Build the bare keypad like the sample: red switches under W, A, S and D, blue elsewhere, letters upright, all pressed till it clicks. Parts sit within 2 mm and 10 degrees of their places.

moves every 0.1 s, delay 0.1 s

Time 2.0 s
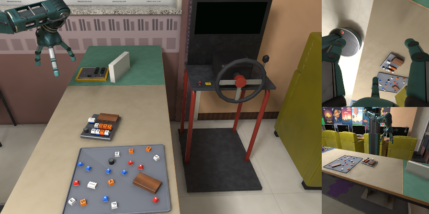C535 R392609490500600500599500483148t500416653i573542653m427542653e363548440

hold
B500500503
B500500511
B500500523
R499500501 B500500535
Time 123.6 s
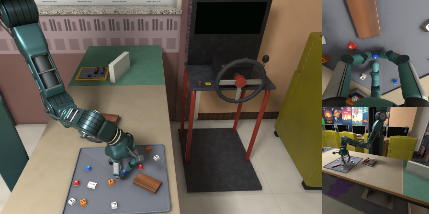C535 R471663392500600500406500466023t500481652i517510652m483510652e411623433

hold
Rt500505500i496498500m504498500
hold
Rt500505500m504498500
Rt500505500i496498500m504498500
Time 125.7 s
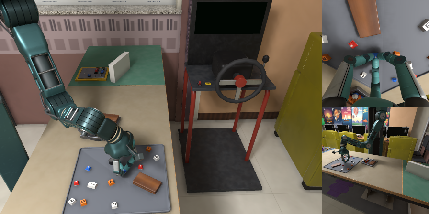C535 R471661392500600500406500466006t500486652i513507652m495503651e412623433

R497477518500496499500
R493477535499493499500
R489480549499489499500
R486487560498485498500t500504499m502498499
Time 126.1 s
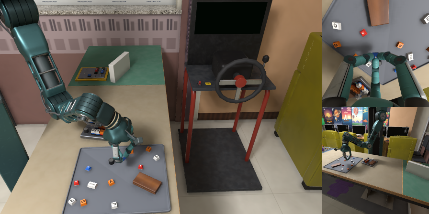C535 R470653399501600499408501461006t500486652i513507652m495503651e411624435

R483493564497483497500i495497498m502498499
R480498567496481496500m502498499
R478499566496479496500t500504498
R476500565497476496500i495497497
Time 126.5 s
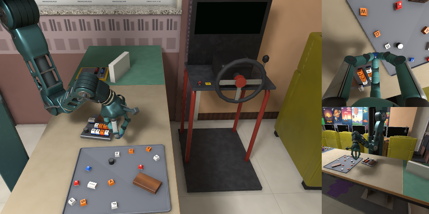C535 R463649428507600494421502438006t500487652i512507652m495503651e402630449

R475500564498474496500
R475500564498472496500
R475500564498470497500
R475501564498467497500
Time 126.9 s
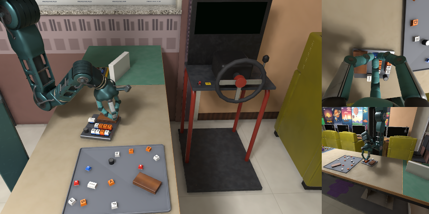C535 R453649454516599493449502414006t500487652i512507652m495503651e388633460

R476501565499465497500
R477500565500464497500
R477500564500463498500
R474501563500464499500
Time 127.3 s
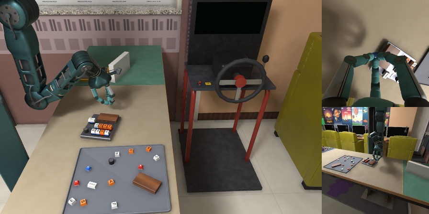C535 R444648480521598499495500400006t500487652i512507652m495503651e379633462

R470501561501466500500
R468500561501467501500
R468500561501469501500
R468501562501471502500
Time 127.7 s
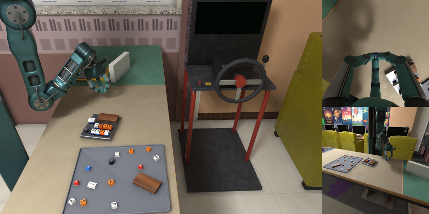C535 R433649502521598507536499407006t500487652i512507652m495503651e381633460

R468501562501473503500
R469500562500475503500
R470500562499478504500
R470501563497481505500
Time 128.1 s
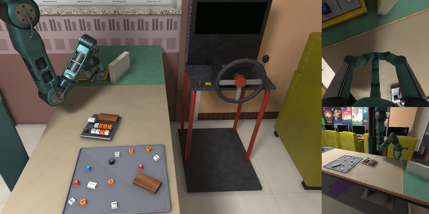C535 R419649530514598513571500430006t500487652i512507652m495503651e390632467

R472502564494483506500
R477503565492486506500
R484504564492489505500
R492505554494493504500
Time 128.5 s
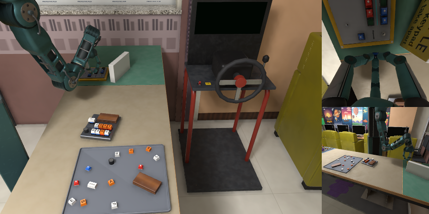C535 R409650556504600505585500447006t500487652i512507652m495503651e398627488

R498507542496496503500
R501509529
R502511520
R502511511500500500500
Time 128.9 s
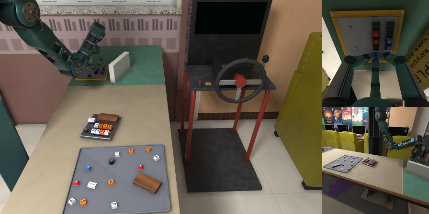C535 R408653571500600500588500452006t500487652i512507652m495503651e401620504

R501510505500500500500i496498498m501498499
R500506501t500503498i497499498m501499499
R500504500i496499498
Rt500503499
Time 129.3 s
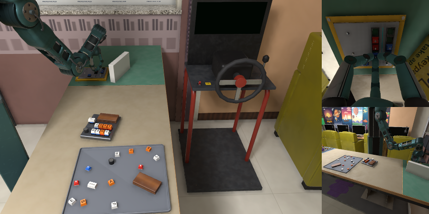C535 R408657573500600500588499452006t500487652i513507652m495503651e401619506

hold
hold
R500501500
hold
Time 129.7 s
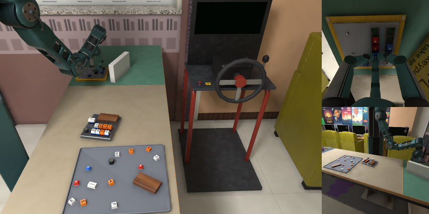C535 R408657573500600500588500452006t500487652i513507652m495503651e401619506

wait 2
R500501499
R500503498
R500505499
R501505500
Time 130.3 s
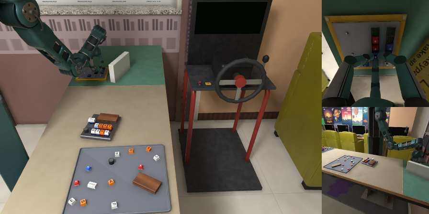C535 R408658573500600500588500452006t500487652i513507652m495503651e401619505

R500504500
R500503500
R500502500
hold
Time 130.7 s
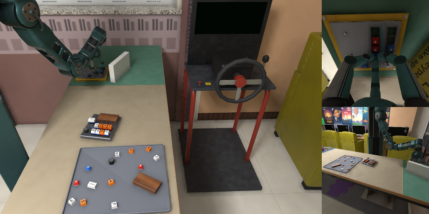C535 R408659573500600500588500452006t500487652i512507652m495503651e401619505

hold
Rt500502499i498499499m500499499
Rt500500501i500500501m501500500
Rt500499500i501501500m499500500
Rt500498500i502501500m498501500
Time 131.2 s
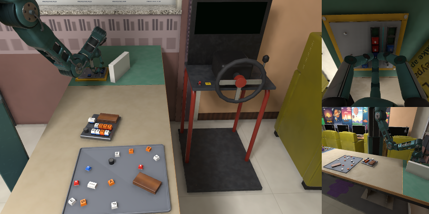C535 R408659573501600500588500452007t500486653i512507652m494503651e401619505

Rt500497499i503502500m498501500
Rm497502500
Rt500498500i503502501
Ri504502501
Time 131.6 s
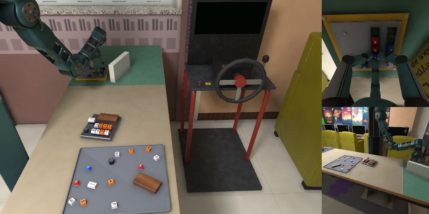C535 R408660573500600500588500452011t500483652i514508651m492505651e401619505

R500498500
R500493500i504502501
R500489500i501500501m495503501
R500489500i498499501
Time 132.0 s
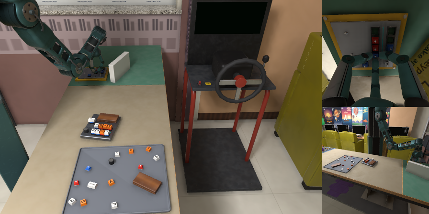C535 R408658573500600500588500452015t500483652i517510652m491505651e401619505

R500493500m495503501
hold
hold
hold
R500500503t500505500i495497500m504498500
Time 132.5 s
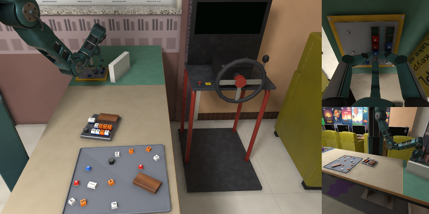C535 R408656573500600500588500452018t500483652i515509653m485509652e401619506

R500500505
R500500505t500505500i495497500m504497500
R500501502t500505500i495497500m505497500
Rt500505500i495497500
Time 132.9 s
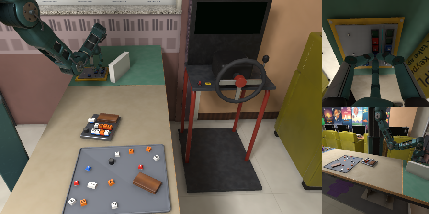C535 R408656574500600500588500452008t500488652i510506653m489506653e402618507

R500502499t500505500i495497500m505497500
R501505500t500505500i496497500m505497500
R500508500t500504498i494496496m506497497
R500508500t500505498i493496496m506496497
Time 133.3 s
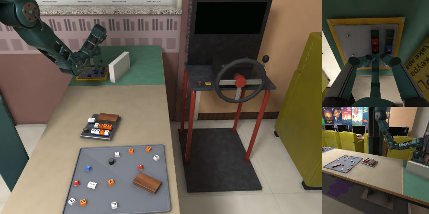C535 R408657574500600500588500452000t500492653i507504654m493504654e402618506

R500508500t500507497i490494494m509495495
R500509500t500507497
hold
hold
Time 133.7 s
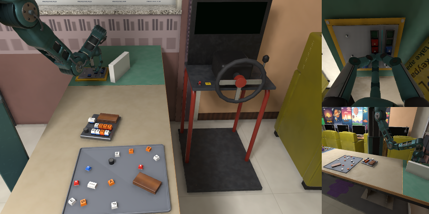C535 R408658574501600501588500452000t500493653i507504653m493504653e402618506

R499507500t500508496i488493494m510494494
R499501500i487493493m511494494
R499495500t500509495i486492492m512493493
R499491500t500510495i485491491m513492492
R499488499i486492491
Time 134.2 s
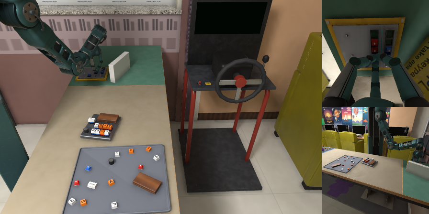C535 R408657574500600500588499452000t500495652i506503653m494503653e402618506

R500492499i486492491
Rt500510495i485491490m514492491
Rt500511494i483490489m515491490
Rt500512493i482490488m516490489
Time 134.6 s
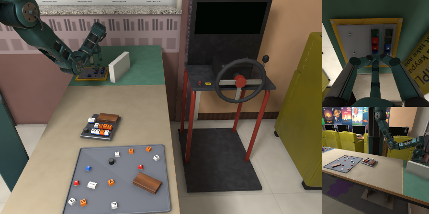C535 R408654574500600500588500452000t500494653i506504654m494504653e402618507

R500499498
R499493487501500500500t500506495i488493491m510494492
R499488474502500499500t500494498i502501496m498501497
R501488459505502498500t500486500i511506499m489506499
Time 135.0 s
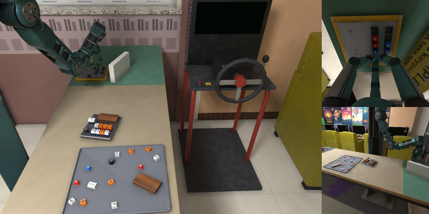C535 R408652571501600501588500452000t500493652i506504653m494504653e402619506

R506491447508504497500i511507500m489507501
R516495440510507495500
R525497438511510493500
R529499438509513493500m499501500
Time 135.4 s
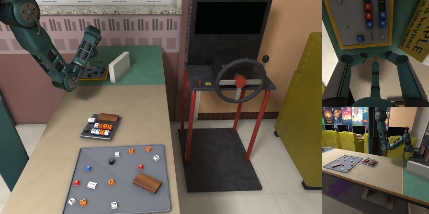C535 R412649550507599513584501446023t500480652i517510653m483510653e398628488

R529500438506516495500i500500499
R530500439503518495500i499500500
R531500440501520495500
R531500440500522496500
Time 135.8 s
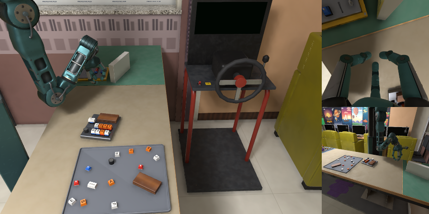C535 R424648525518597519570501428024t500480652i517510652m483510653e390633466

R532500440500523496500
R534501441499525496500
R536501443498527496500
R535501442498528497500
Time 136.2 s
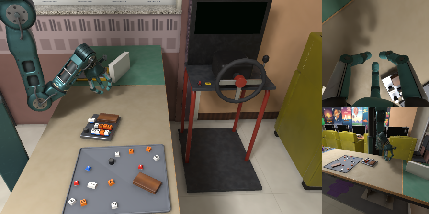C535 R437648501527595512543499410024t500480652i517510653m483510653e380633459

R532500440498528498500
R526500437498529499500
R520500435499530499500
R512501433499532500500
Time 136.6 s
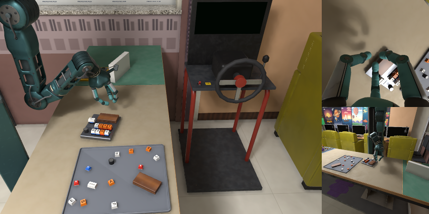C535 R448648476531595499505498400023t500480652i517510653m483510653e378632462

R504501432500533501500
R498501432501535501500
R495500432501535502500
R497501432502534503500
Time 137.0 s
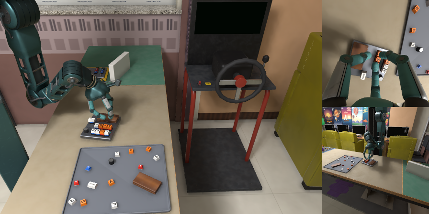C535 R449648449527596488460500408023t500480652i517510653m483510653e379633464

R500501431503532503500
R501501430503530503500
R499500430503527503500
R495501431505526504500
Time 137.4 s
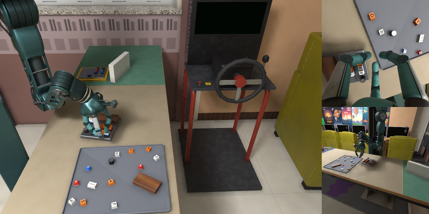C535 R447649421517597484425501433023t500480652i517510653m483510653e388633459

R489502431508525505500
R484503434510524506500
R481505440510521506500
R482508452508517505500
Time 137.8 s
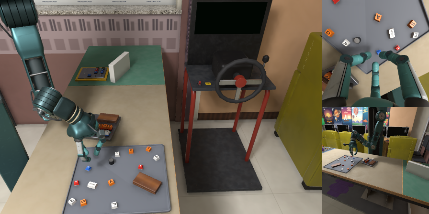C535 R443649398507599491409502459023t500480652i517510653m483510653e396630443

R485510464506512504500
R489512475503508503500
R493514483501505501500
R497512491
